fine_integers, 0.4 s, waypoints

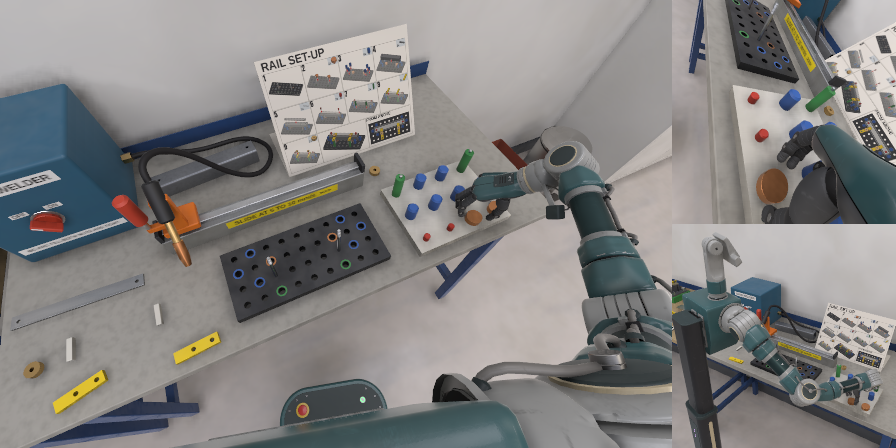R 477 -422 50, 0 -1 -100, 42 91 -1, 51, tips 15 14 124, 24 80 125, 6 80 125, -10 40 66, -21 39 60. Base. Head -9 59. Camera 119 -16 701, 50 -7 -86, -15 -99 0
47741,-42238,5000,6830,30658,-99,5112,1524,1373,12430,2365,7982,12541,584,7987,12515,-994,4008,6594,-2149,3914,5979,0,0,0,-1501,10348

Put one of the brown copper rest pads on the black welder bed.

47811,-42193,3162,6832,30654,-105,5109,1528,1431,12434,2362,7999,12542,581,7937,12526,-998,4019,6619,-2105,3846,5977,-23,9,2,-1499,10339
